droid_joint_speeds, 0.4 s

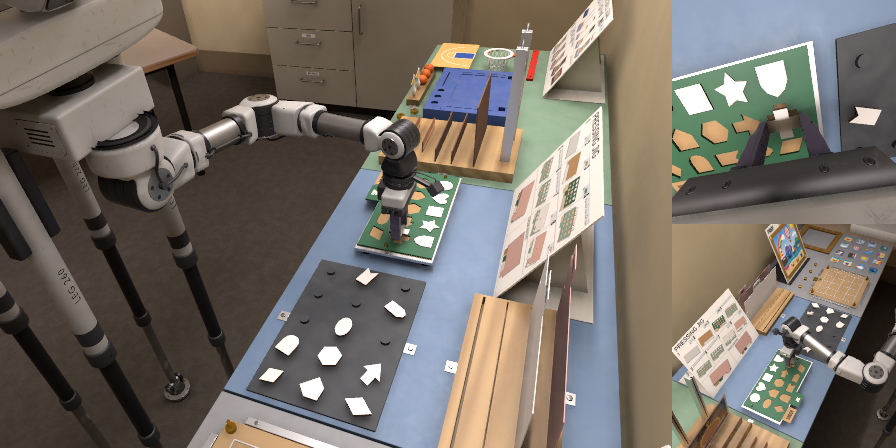R joints -86 83 87 103 96 94 -17, 653 284 56, 0 -1 -100, 0 -100 1, 43. Torso joints 643. Base. Camera 896 -564 786, -33 70 -63, 93 37 -8

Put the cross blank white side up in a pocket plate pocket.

[0.01, -0.02, 0.03, -0.02, 0.02, -0.01, 0.00, 0.70, 0.000, 0.000, 0.000, 0.000]
